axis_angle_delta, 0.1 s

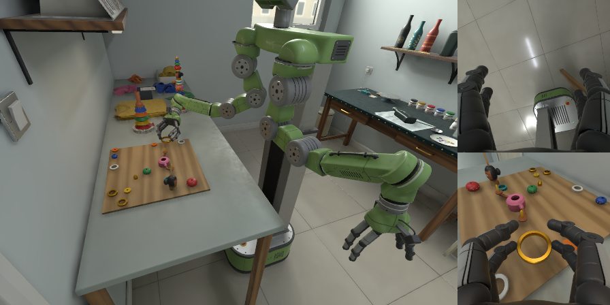R 498 -226 74, 45 77 -45, 86 -51 0, 40, tips 18 -28 146, 18 27 146, -18 35 146, -18 -35 146. L 29 659 124, -2 19 -98, 93 -36 -9, 126, tips 18 74 147, 18 -74 147, -18 -74 147, -18 74 147. Base. Camera 556 833 664, -31 -77 -56, -94 35 4

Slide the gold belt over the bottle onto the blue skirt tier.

right position: 1.5 -2.5 3.1; rotation: -0.01 0.01 -1.00 3.0; gripper: 3.9; thumb: 0.0 0.1 0.0; index: 0.0 0.0 0.0; middle: 0.0 -0.8 -0.1; ring: 0.0 0.8 -0.1
left position: 0.0 0.0 0.0; rotation: 0.94 0.33 -0.01 0.1
base: 0.0 0.0 0.0
